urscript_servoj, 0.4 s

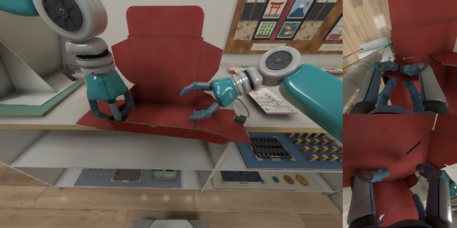R joints 22 19 -21 94 70 -72 -59, 448 -66 842, 11 81 -58, 0 59 81, 76, tips 0 -38 122, 51 0 123, 0 52 123, -60 0 122. L joints 80 44 -93 110 80 -70 -67, 386 145 850, -1 2 -100, 87 49 0, 1, tips 0 9 116, 13 0 119, 0 -5 116, -7 0 115. Torso joints 464. Base. Head 0 42. Camera 159 0 1064, 74 0 -67, 0 -100 0
servoj([0.3878, 0.3308, -0.3644, 1.6433, 1.2148, -1.2602, -1.0307]) # right
rq_move(101) # right
set_thumb([0.000, -0.038, 0.122]) # right
set_index([0.051, 0.000, 0.123]) # right
set_middle([0.000, 0.052, 0.123]) # right
set_ring([-0.060, 0.000, 0.122]) # right
servoj([1.3934, 0.7643, -1.6294, 1.9141, 1.3955, -1.2150, -1.1717]) # left
rq_move(253) # left
set_thumb([0.000, 0.009, 0.116]) # left
set_index([0.013, 0.000, 0.119]) # left
set_middle([0.000, -0.005, 0.116]) # left
set_ring([-0.007, 0.000, 0.115]) # left
set_torso([0.464])
set_base([0.000, 0.000, 0.0000])
set_head([0.0006, 0.7318])

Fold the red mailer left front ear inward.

servoj([0.3802, 0.3234, -0.3685, 1.6172, 1.2236, -1.2541, -1.0547]) # right
rq_move(64) # right
set_thumb([0.000, -0.055, 0.123]) # right
set_index([0.052, 0.000, 0.123]) # right
set_ring([-0.052, 0.000, 0.123]) # right
servoj([1.4340, 0.7034, -1.6618, 1.8757, 1.4155, -1.1852, -1.6328]) # left
rq_move(255) # left
set_thumb([0.000, 0.001, 0.111]) # left
set_index([-0.011, 0.000, 0.101]) # left
set_middle([0.000, 0.011, 0.103]) # left
set_ring([0.009, 0.000, 0.104]) # left
set_torso([0.463])
set_base([0.000, 0.000, 0.0002])
